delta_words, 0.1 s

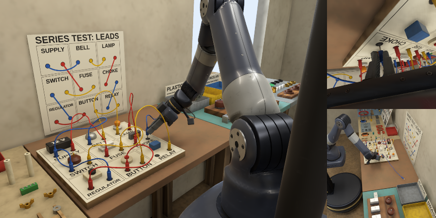R -50 405 872, -71 71 -5, 7 0 -100, 10. Base. Camera 467, 0 34 94, 100 0 0

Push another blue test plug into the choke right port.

R right 1 down 6 near 1 tipaway 0 close 10
